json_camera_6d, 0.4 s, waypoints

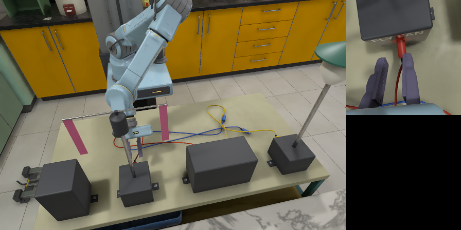R -132 129 690, 16 99 2, -98 17 -14, 22. Base. Camera 631, -3 -73 -68
{"arm": {"position": [-0.132, 0.129, 0.690], "rotation": [0.143, -0.003, -0.990, -0.976, 0.165, -0.141], "gripper": 0.022}, "base": [0.000, 0.000, 0.000]}

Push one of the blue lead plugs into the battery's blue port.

{"arm": {"position": [0.006, 0.051, 0.717], "rotation": [0.306, -0.058, -0.950, -0.896, 0.321, -0.308], "gripper": 0.022}, "base": [0.000, 0.000, 0.000]}
